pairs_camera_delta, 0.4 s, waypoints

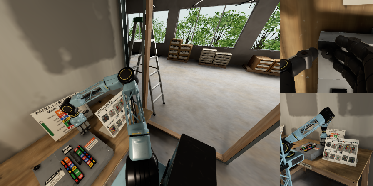R -497 316 815, 1 83 56, 85 29 -43, 32, tips 0 -29 175, 30 26 178, 0 27 178, -30 26 178. Base. Camera 835, 0 -83 -56

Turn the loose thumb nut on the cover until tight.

position x=+1 y=+0 z=+0 rotation rx=+0.1 ry=-0.4 rz=-0.2 grip=-3 thumb thumb_x=+0 thumb_y=+2 thumb_z=+0 index index_x=+0 index_y=-2 index_z=+0 middle middle_x=+0 middle_y=-3 middle_z=+0 ring ring_x=+0 ring_y=-3 ring_z=+0 | base forward=+0 left=+0 turn_left=+0.1
